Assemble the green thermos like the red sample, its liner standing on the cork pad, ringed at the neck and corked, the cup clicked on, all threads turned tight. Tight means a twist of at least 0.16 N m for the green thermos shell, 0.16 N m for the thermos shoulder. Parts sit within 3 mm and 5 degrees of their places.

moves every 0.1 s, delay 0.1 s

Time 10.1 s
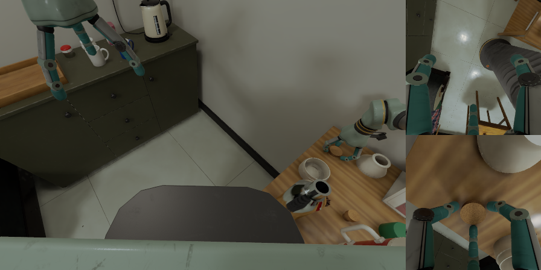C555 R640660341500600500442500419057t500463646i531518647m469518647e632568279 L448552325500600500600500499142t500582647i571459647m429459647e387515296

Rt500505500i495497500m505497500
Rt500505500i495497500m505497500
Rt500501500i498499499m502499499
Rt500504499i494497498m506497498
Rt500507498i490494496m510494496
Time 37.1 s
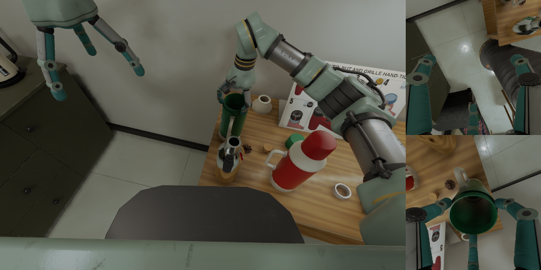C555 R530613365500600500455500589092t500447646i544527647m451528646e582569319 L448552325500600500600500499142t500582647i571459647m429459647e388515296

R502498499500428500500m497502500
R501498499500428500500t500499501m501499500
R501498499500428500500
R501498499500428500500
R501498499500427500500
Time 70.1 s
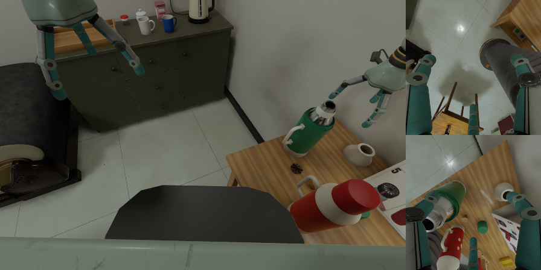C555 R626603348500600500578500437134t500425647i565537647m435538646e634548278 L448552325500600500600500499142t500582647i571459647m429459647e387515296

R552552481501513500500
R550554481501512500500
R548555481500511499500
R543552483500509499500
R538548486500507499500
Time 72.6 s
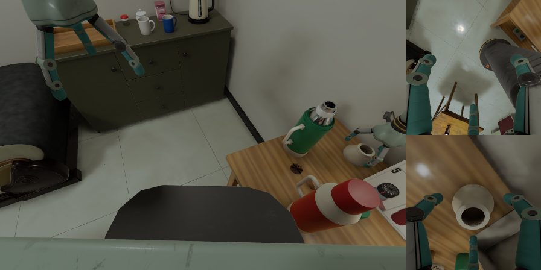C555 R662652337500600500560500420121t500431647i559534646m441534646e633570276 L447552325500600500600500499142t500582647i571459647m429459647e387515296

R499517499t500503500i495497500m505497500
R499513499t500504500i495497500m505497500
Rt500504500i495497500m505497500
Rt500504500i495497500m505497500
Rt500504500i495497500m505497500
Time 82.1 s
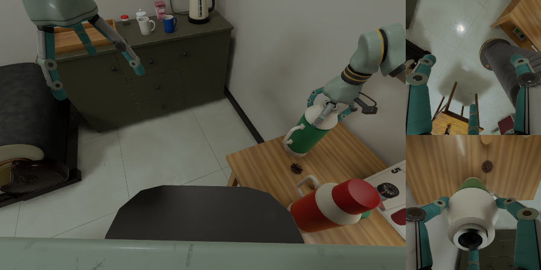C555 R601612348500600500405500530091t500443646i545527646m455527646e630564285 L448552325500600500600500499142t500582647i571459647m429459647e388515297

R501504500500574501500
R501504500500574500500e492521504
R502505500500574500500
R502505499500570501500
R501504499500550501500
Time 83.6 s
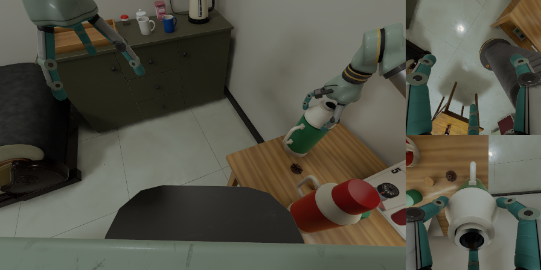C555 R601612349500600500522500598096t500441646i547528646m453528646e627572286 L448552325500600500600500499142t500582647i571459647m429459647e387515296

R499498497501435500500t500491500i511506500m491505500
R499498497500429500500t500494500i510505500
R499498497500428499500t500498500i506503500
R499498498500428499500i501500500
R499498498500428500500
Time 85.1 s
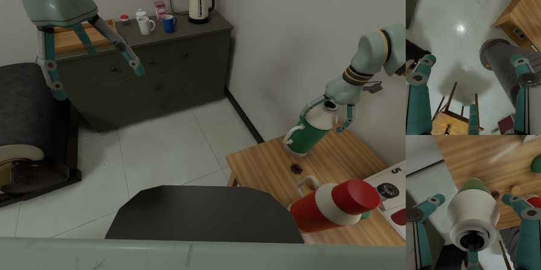C555 R601612348500600500463500407115t500434646i557533647m444533646e631555283 L448552325500600500600500499142t500582647i571459647m429459647e387515296

R499499499500428499500
R499499499500428500500
R499499499500427500500
R500498499500427500500
R500498499501427500500
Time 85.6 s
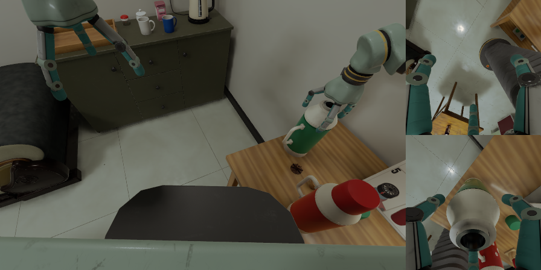C555 R601612348500600500563500422115t500434646i557533647m444533646e631551284 L448552325500600500600500499142t500582647i571459647m429459647e387515296

R499498499500427500500
R499498498500428500500
R499499498500428500500
R499498499500428500500
R500499499500427500500
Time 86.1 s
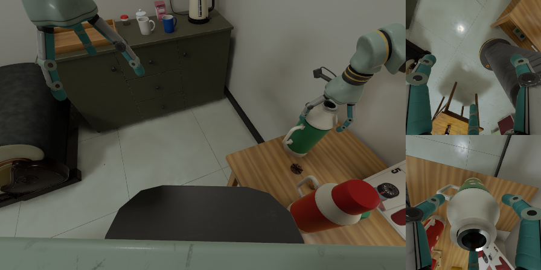C555 R601612348500600500596500528115t500434646i557533647m444533646e631547284 L448552325500600500600500499142t500582647i571459647m429459647e387515296

R499498499500427500500
R500499499500428500500
R499498499500432500500
R500498499500451500500
R499498499501473500500
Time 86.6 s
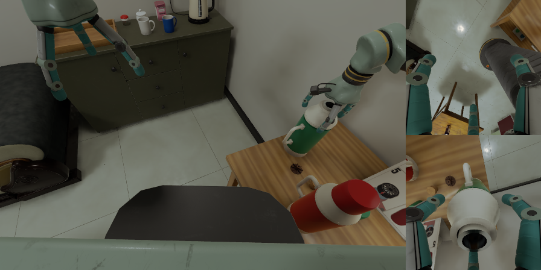C555 R601612348500600500534500594115t500434646i557533647m444533646e631545284 L448552325500600500600500499142t500582647i571459647m429459647e387515296

hold
hold
hold
hold
hold
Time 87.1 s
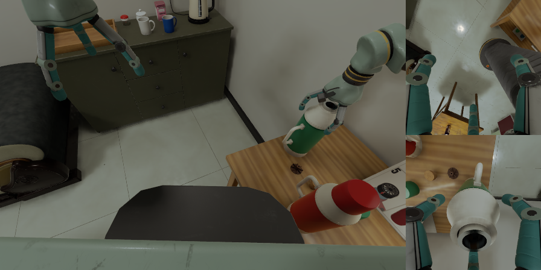C555 R601612348500600500510500599115t500434646i557533647m444533646e631544284 L448552325500600500600500499142t500582647i571459647m429459647e387515296

Rt500508500i493496500m507496500
Rt500512500i490494500m511494500
Rt500511500i490494500m511494500
Ri490494500m509494500
Rt500498501i493496500
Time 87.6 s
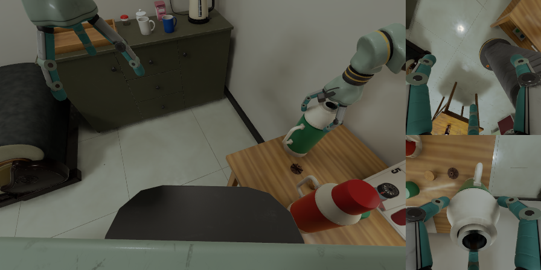C555 R601612348500600500511500599096t500444646i549528647m452528646e631544284 L448552325500600500600500499142t500582647i571459647m429459647e387515296

Rt500515500i474485496m526485496
Rt500532495i457476486m543476486
Rt500539492i451473481m549473480
R500500498500506500500
R500503498500517500500t500537492
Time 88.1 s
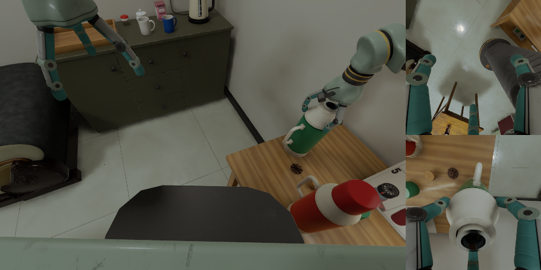C555 R601612348500600500511500599092t500445647i547526646m454526646e631544284 L448552325500600500600500499142t500582647i571459647m429459647e387515296

R500505498500533500500e498502503
R500506498500551500500m548472480e498506504
R500506498500564500500e498507504
R500507498499571500500
R501507498499573501500
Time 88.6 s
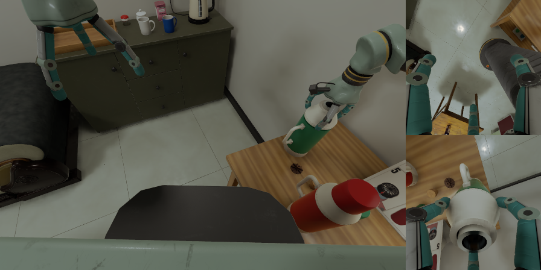C555 R601613348500600501558499582092t500445647i547526646m454527646e631545285 L448552325500600500600500499142t500582647i571459647m429459647e388515297

R500507498500574501500
R501507498500574500500
R500507498500574500500
R500508498500574500500
R500508498500574501500
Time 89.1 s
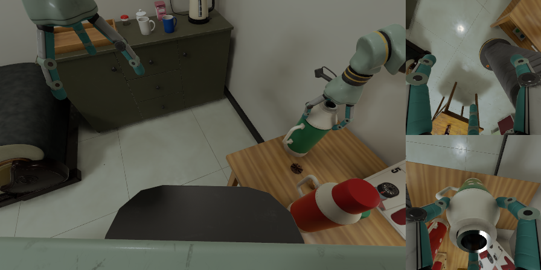C555 R602613348500600500599500489092t500445647i547526646m454527646e631548285 L448552325500600500600500499142t500582647i571459647m429459647e388515297

R500508498500574501500
R500509498500574501500
R500509498499574500500
R500509498499574500500
R500509498500574501500
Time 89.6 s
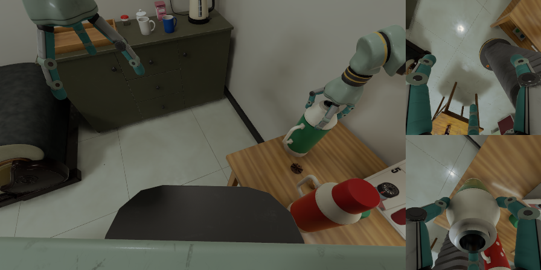C555 R601613348500600501538500407092t500445647i547526646m454527646e632552284 L448552325500600500600500499142t500582647i571459647m429459647e388515297

R500510498500574501500
R500510498500574501500
R500510498499574500500
R500510499499574500500
R500511499500574500500
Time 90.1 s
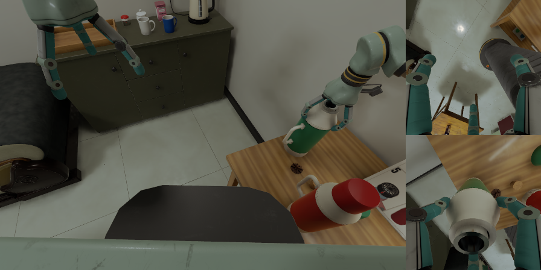C555 R601613348500600501436500423092t500445647i547526646m454527646e631556284 L448552325500600500600500499142t500582647i571459647m429459647e388515297

R500511498500574501500
R500511498500573501500
R501511499499573501500
R501511499499574500500
R501511499499574500500
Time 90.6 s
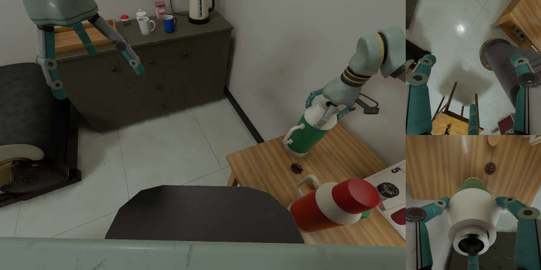C555 R601613349500600501402500518092t500445646i547526646m454526646e631561285 L448552325500600500600500499142t500582647i571459647m429459647e388515297

R501511498500574500500
R501511498500571501500
R501511498500567501500
R501511498499560501500
R501511498499552500500
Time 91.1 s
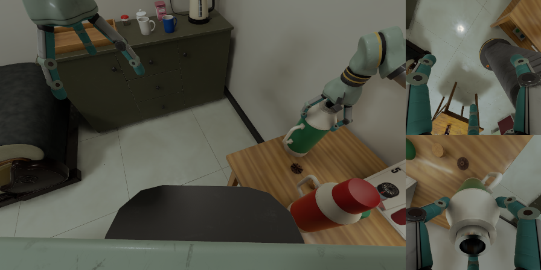C555 R601613349500600501467499594092t500445646i547526646m454526646e630566285 L448552325500600500600500499142t500582647i571459647m429459647e388515297

R501511498499543500500e492525502
R500511498500529500500e492525501
R500511498500516500500e493521501
hold
hold
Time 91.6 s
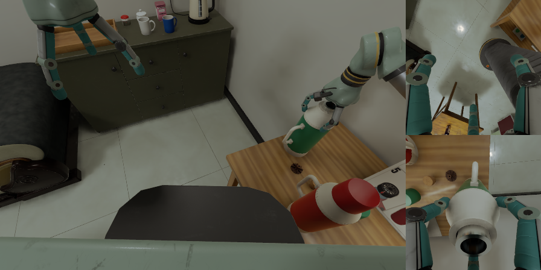C555 R602614349500600501522499597092t500445646i547525646m454527646e628572285 L448552325500600500600500499142t500582647i571459647m429459647e388515297

hold
R500505499t500528496i461479489m538478488
R500500499t500510500i486492499m514492499
R500499499t500499500i501500500m499500500
R499497499500499500500t500498500i501501500m498501500
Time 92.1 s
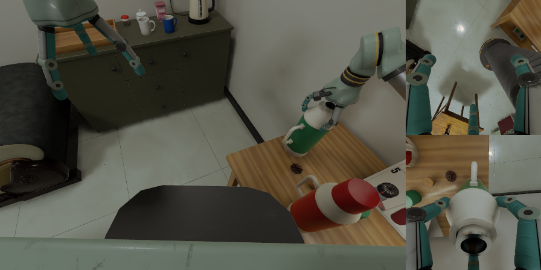C555 R602614349500600500524500597093t500444646i548525646m454527646e628572286 L448552325500600500600500499142t500582647i571459647m429459647e388515297

R499489499500491500500t500497500i502501500m498501500
R499477498500481500500t500497500i502502500m497502500
R499462498500469500500t500492500i507505500m491505500
R499453497500463500500t500495500i505505500m493504500e504459506
R502452493500465500500e507455500
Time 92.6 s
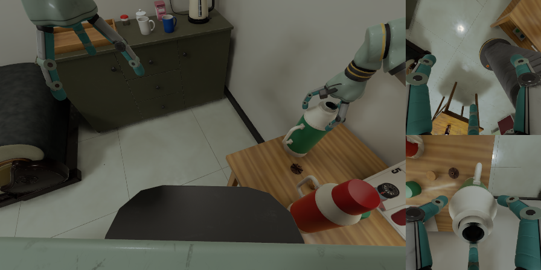C555 R601608348500600500506500600105t500438646i553528646m449530646e628567285 L448552325500600500600500499142t500582647i571459647m429459647e387515296

R506458486500471500500e510460492
R514475468500473500500
R522494451500471500500
R526512440500465500500
R525523438500459500500
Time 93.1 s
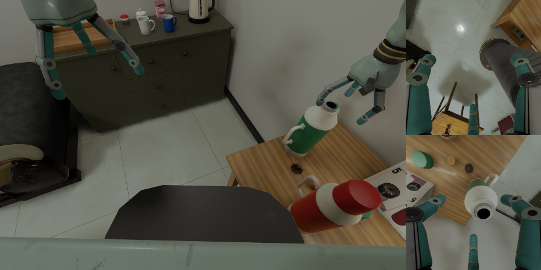C555 R605593340500600500460500592112t500436646i555532646m445532646e635553278 L448552325500600500600500499142t500582647i571459647m429459647e387514296

R518530443500455500500
R512535450500453500500
R504539457499453500500t500501500
R498543463499453500500
R492546469499453500500
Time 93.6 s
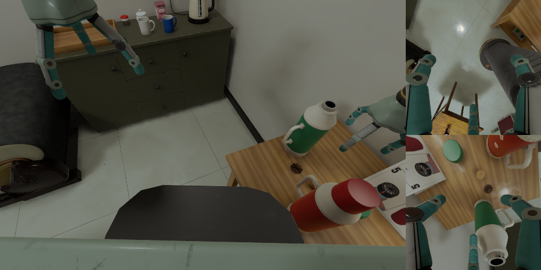C555 R613608316500600500410500543112t500436646i555532646m445532646e644554251 L447552325500600500600500499142t500582647i571459647m429459647e387515297

R487549474500453500500
R483554479500453500500
R481557483500453500500
R481558487500458500500
R483555490500464500500
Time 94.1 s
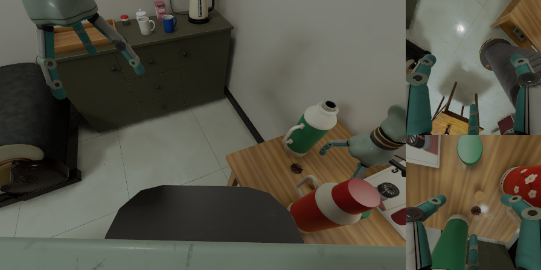C555 R608629306500600500402500482112t500436646i555532646m445532646e645556248 L448552325500600500600500499142t500582647i571459647m429459647e387515297

R487547493501474500500
R492537496501483500500
R496522498501491500500
R498511499
R499503499500499500500
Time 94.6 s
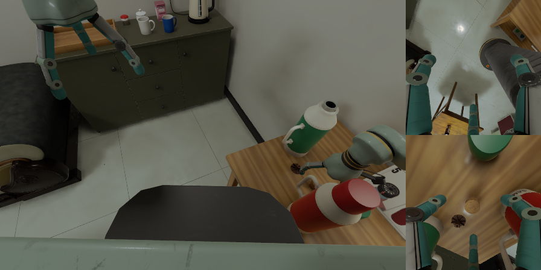C555 R603648304500600500415500447112t500436646i555532646m445532646e643563251 L448552325500600500600500499142t500582647i571459647m429459647e387515296

hold
hold
hold
hold
hold
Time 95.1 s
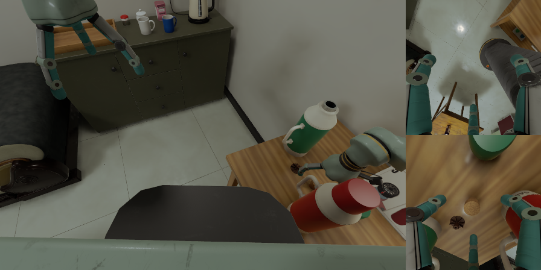C555 R603649304500600500416500446112t500436646i555532646m445532646e643564252 L448552325500600500600500499142t500582647i571459647m429459647e387515297

R500499499
hold
hold
hold
R501505499t500508500i491495500m508495500
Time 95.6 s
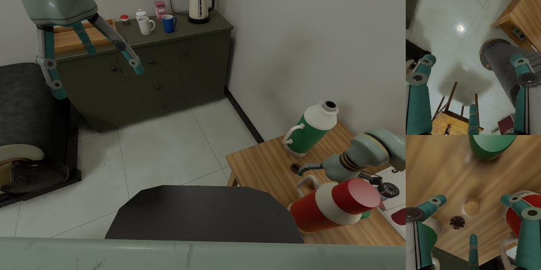C555 R603649304500600500416500446112t500436646i555532646m445532646e643564252 L448552325500600500600500499142t500582647i571459647m429459647e387515297

R501512499t500512500i488493500m511493500
R501515499i488494500m511493500
R500513499t500506500i489494500m511494500
Rt500503500i489494500m511494500
R499503499t500504500i489494500m511494500
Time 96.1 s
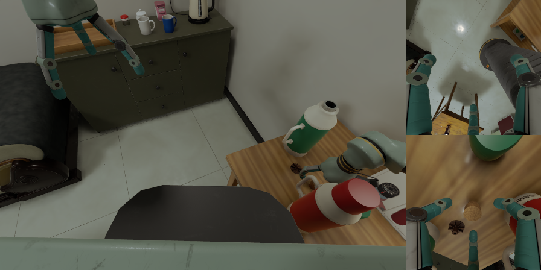C555 R604654304500600500416500446084t500448646i542524646m457525646e643566252 L448552325500600500600500499142t500582647i571459647m429459647e387515297

Rt500507500i490494500m510494500
Rt500512500i490494500m510494500
Rt500512500i490494500m510494500
Rt500512500i490494500m510494500
Rt500512500i490494500m510494500
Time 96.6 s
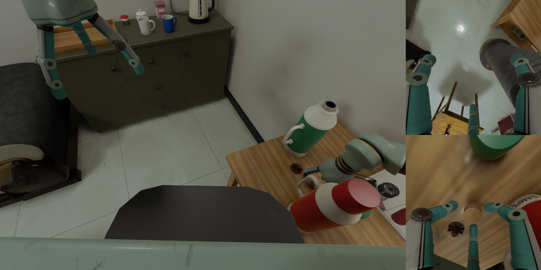C555 R604655304500600500416500446052t500461647i527515646m473516646e643566253 L448552325500600500600500499142t500582647i571459647m429459647e387515297

Rt500512500i490494500m510494500
Rt500512500i496498500m504498500
Rt500506498i493496496m508495496
Rt500519491i476486484m525485484
Rt500530482i463478469m537477469
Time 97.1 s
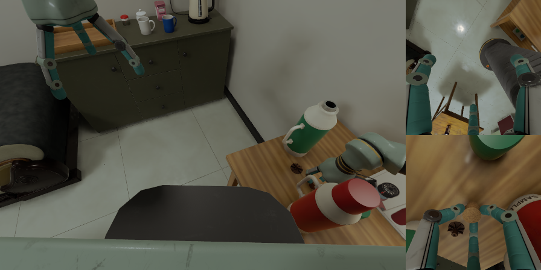C555 R604655304500600500416500446031t500473648i518512647m481512647e643566253 L448552325500600500600500499142t500582647i571459647m429459647e387515297

Rt500535479i461477465m540476464
Rt500534479
R499493499t500533480
R500483499i462477466
R500469500
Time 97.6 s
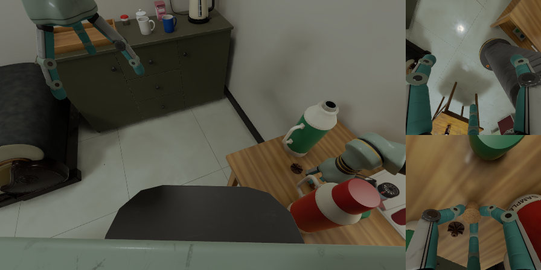C555 R604655304500600500416500446028t500474646i516511645m483511646e643566253 L448552325500600500600500499142t500582647i571459647m429459647e387515297

R499455500
R496443501
R494433503
R491429506500501500500
R488427509
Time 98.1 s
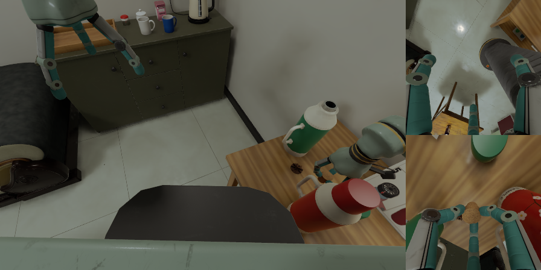C555 R603636305500600500416500446028t500474646i516511645m483511646e644559250 L448552325500600500600500499142t500582647i571459647m429459647e387515297

R481430515
R475434522e491493540
R470439528
R470440533
R476440535499501500500
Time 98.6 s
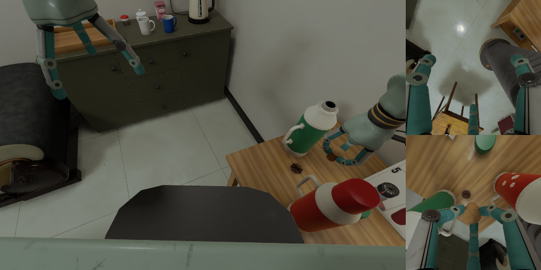C555 R595608312500600501415500447028t500474646i516511645m483511646e642555260 L448552325500600500600500499142t500582647i571459647m429459647e387515297

R485438536
R498445540
R511458546
R521477549
R525495549
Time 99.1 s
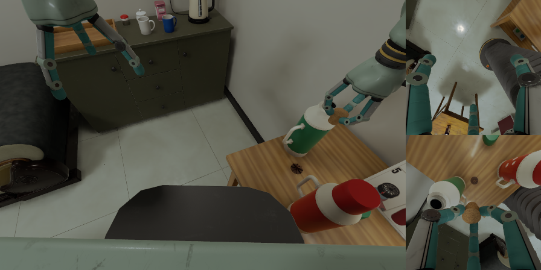C555 R592583331500600499415499447028t500474646i516511645m483511646e634545280 L448552325500600500600500499142t500582647i571459647m429459647e387515296

R524508542
R519514533
R513513521
R507508511
hold
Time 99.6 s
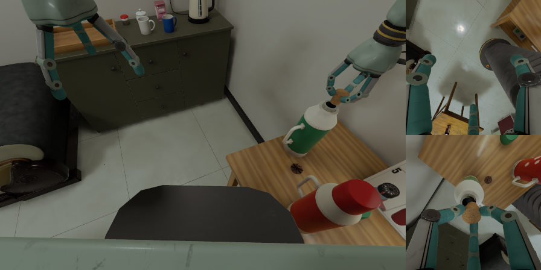C555 R600586346499600499415499447028t500474646i516511645m483511646e630545285 L448552325500600500600500499142t500582647i571459647m429459647e387515296

R500501500
hold
hold
hold
hold
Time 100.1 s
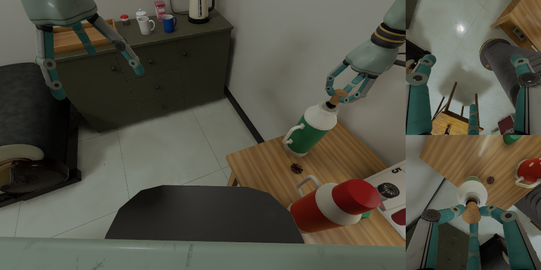C555 R601587347500600500415500447028t500474646i516511645m483511646e630546285 L448552325500600500600500499142t500582647i571459647m429459647e387515296

hold
R499500498
R499502499
R499504499501500499500
R499503499
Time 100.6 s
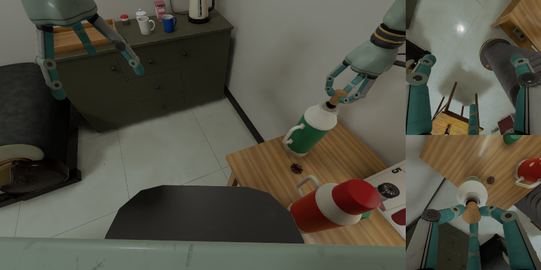C555 R600588347500600500415500447028t500474646i516511645m483511646e630546285 L448552325500600500600500499142t500582647i571459647m429459647e387515296

hold
Ri462477467m539475464
R499499499
hold
hold
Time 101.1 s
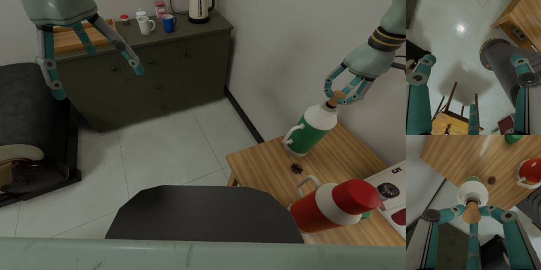C555 R600589347501600500415501447028t500474646i516511645m483511646e630547285 L448552325500600500600500499142t500582647i571459647m429459647e387515296

hold
hold
R499499499
R499500499500500501500
R499502499
